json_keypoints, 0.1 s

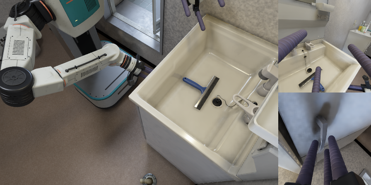R 592 -8 707, 72 40 -56, -3 -79 -61, 31. L 691 154 1014, 74 -67 -7, -61 -71 34, 116. Camera 907 -392 1507, -36 29 -89, 75 65 -9
{"right": {"points": [505.7, -56.4, 774.9, 593.2, 12.1, 722.9, 591.7, -28.5, 691.9]}, "left": {"points": [601.7, 233.9, 1022.7, 649.0, 105.1, 1037.5, 732.1, 202.1, 990.6]}}

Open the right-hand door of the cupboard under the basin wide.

{"right": {"points": [511.4, -54.0, 773.0, 598.9, 14.6, 721.0, 597.3, -26.2, 689.9]}, "left": {"points": [601.7, 234.0, 1022.6, 648.9, 105.3, 1037.4, 732.1, 202.2, 990.7]}}
